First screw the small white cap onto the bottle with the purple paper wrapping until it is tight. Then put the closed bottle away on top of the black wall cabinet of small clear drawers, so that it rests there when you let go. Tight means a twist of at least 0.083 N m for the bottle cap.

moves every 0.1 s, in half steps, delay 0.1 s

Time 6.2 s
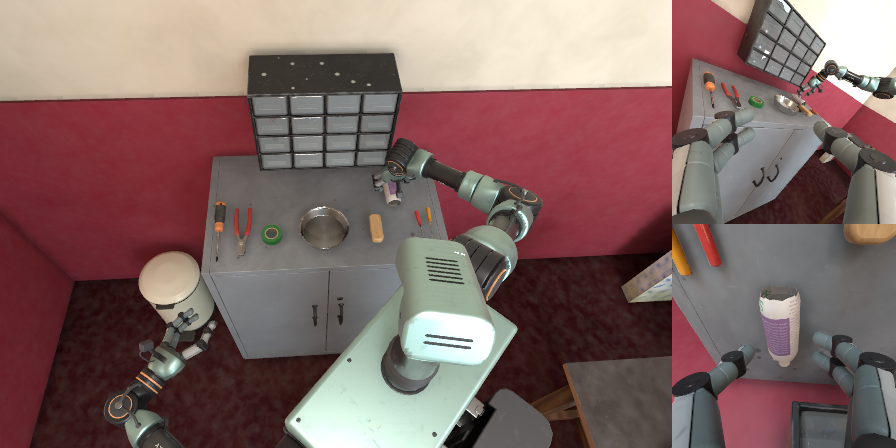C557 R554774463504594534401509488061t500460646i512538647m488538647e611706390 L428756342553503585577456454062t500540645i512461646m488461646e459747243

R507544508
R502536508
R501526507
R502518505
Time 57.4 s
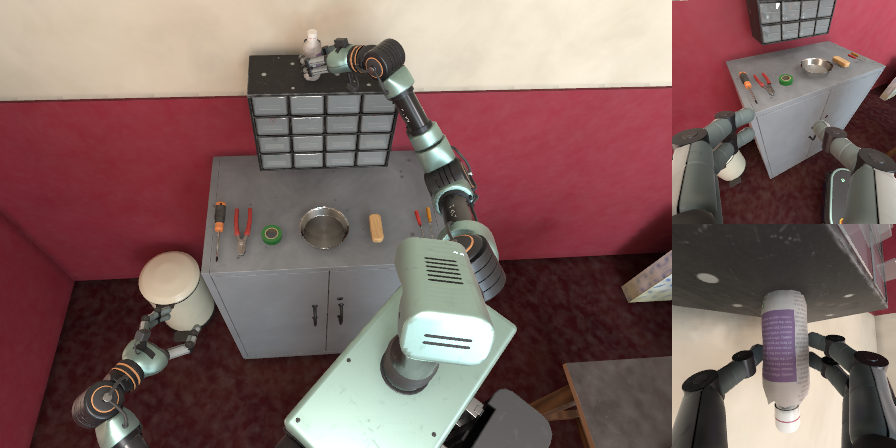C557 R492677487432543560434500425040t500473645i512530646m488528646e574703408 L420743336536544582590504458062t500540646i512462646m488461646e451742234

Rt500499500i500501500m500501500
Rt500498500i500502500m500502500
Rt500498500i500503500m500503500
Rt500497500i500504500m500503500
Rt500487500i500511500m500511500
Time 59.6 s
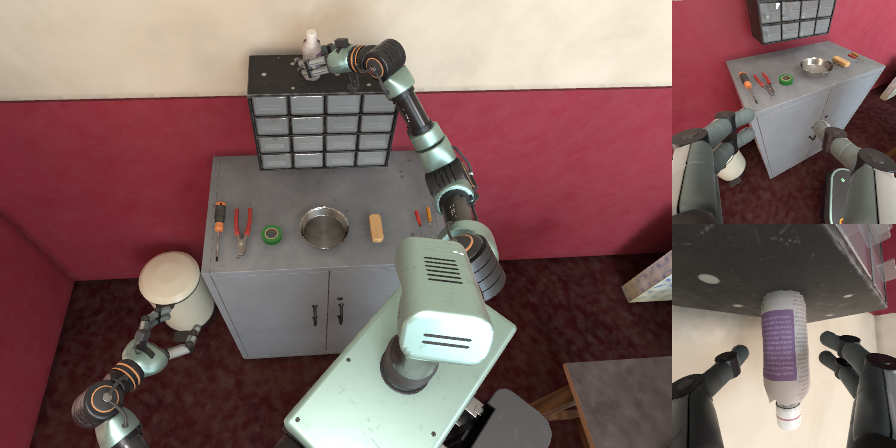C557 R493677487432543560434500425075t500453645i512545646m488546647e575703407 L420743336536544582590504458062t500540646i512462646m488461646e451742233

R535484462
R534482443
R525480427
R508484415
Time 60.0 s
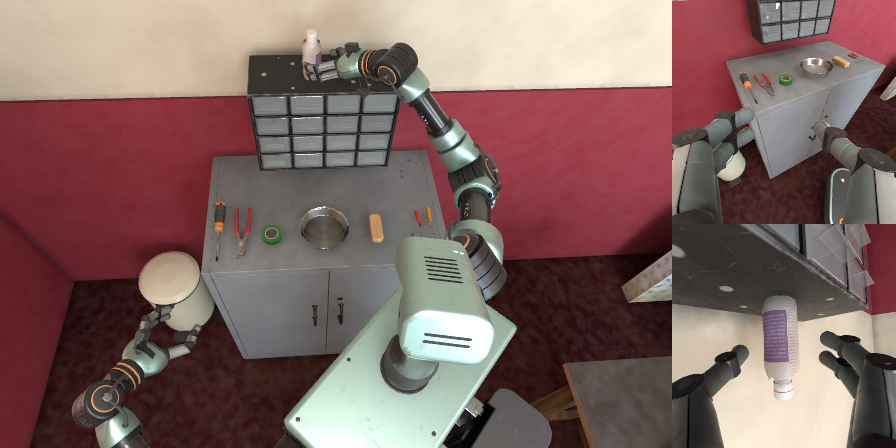C557 R499674478432542560433500425075t500453645i512545646m488546647e588698406 L420743336536544582590504458062t500540646i512462646m488461646e451742233

R494486412
R487488421
R489488434
R494492453
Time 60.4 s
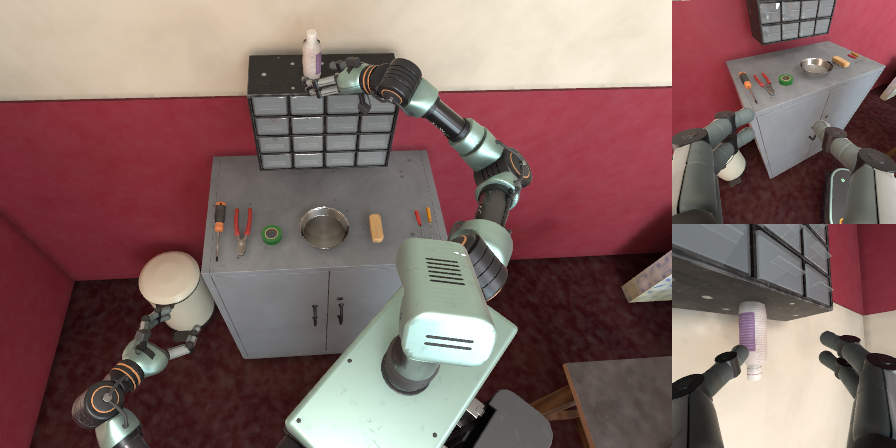C557 R498672462432542560433500425075t500453645i512545646m488546647e600690404 L420743336536544582590504458062t500540646i512462646m488461646e451742234

R498494467
R501496482
hold
hold
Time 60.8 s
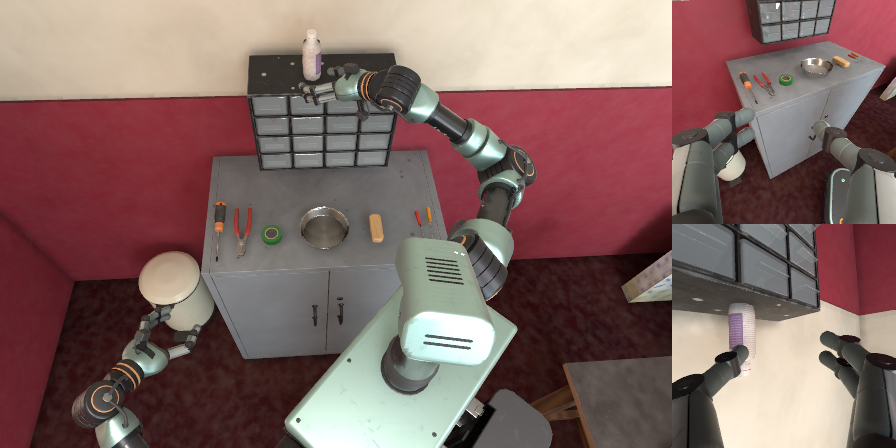C557 R497671457432542560434500425075t500453645i512545646m488546647e602688403 L420743336536544582590504458062t500540646i512462646m488461646e451742234

hold
hold
hold
R505496496
hold
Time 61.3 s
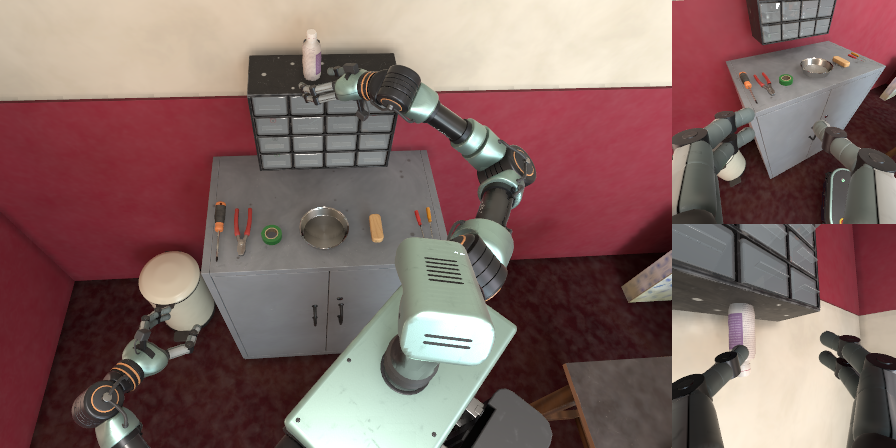C557 R497671457432542560434500425075t500453645i512545646m488546647e602688404 L420743336536544582590504458062t500540646i512462646m488461646e451742234

hold
hold
hold
hold
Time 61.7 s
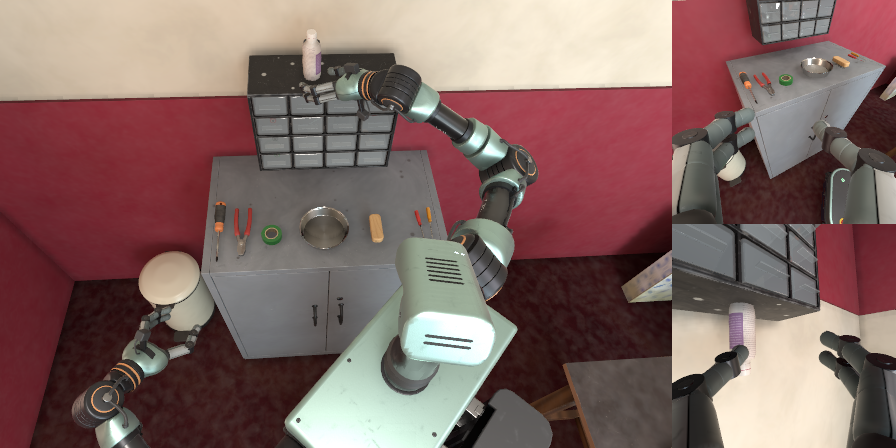C557 R497671457432542560434500425075t500453645i512545646m488546647e603687403 L420743336536544582590504458062t500540646i512462646m488461646e451742234

hold
hold
hold
hold
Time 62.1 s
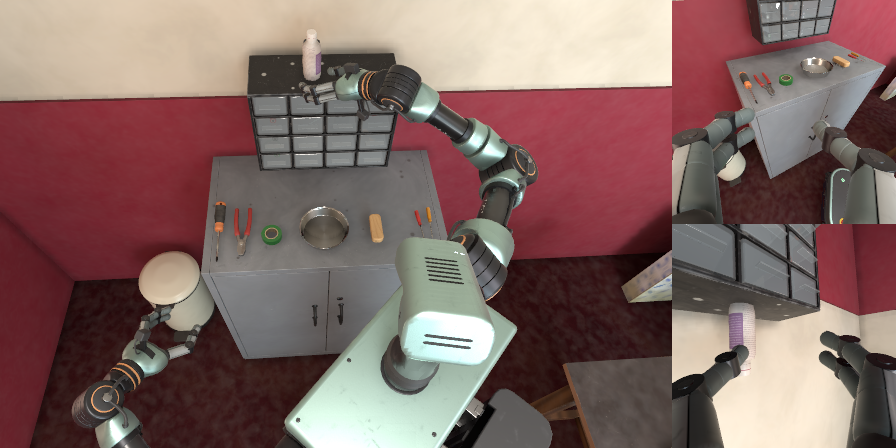C557 R497671457432542560434500425075t500453645i512545646m488546647e603687403 L420743336536544582590504458062t500540646i512462646m488461646e451742234

done
